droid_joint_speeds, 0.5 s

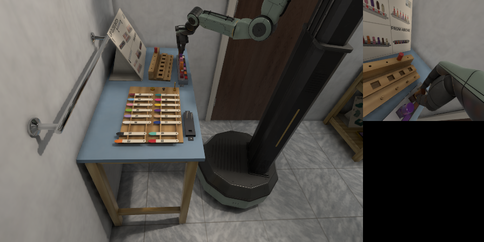R joints 25 2 89 -22 -61 39, 521 -258 863, 0 1 -100, 53 -85 0, 5, tips 20 39 148, 21 73 150, 8 54 76, -13 51 67. Torso joints 816. Base. Camera 328 937 1415, 9 -71 -69, -98 -18 6

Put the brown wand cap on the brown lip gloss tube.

[-0.24, 0.27, -0.33, -0.45, -0.69, 1.36, 1.00, 0.000, 0.000, 0.000, 0.000, 0.000, 0.000, 0.000, 0.000, 0.000, 0.000, 0.000, 0.000, 0.000, 0.000, 0.000, 0.000]
